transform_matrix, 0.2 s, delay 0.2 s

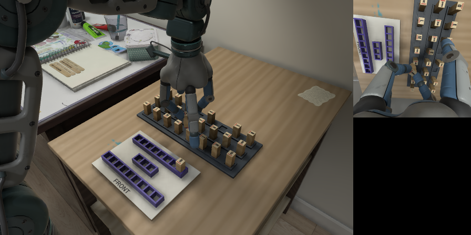R 589 -88 113, 1 0 -100, 78 -63 1, 11, tips 0 -14 156, 99 0 155, 0 16 157, -99 0 155. Base. Camera 236 -398 499, 54 53 -65, 68 -73 -3
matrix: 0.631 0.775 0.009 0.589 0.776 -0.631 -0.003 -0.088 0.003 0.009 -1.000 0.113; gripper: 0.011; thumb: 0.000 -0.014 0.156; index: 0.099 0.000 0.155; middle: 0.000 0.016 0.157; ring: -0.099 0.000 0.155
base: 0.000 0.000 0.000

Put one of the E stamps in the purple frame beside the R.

matrix: 0.101 0.995 0.001 0.519 0.995 -0.101 -0.004 -0.116 -0.004 0.001 -1.000 0.114; gripper: 0.000; thumb: 0.000 -0.006 0.152; index: 0.098 0.000 0.155; middle: 0.000 0.002 0.149; ring: -0.098 0.000 0.156
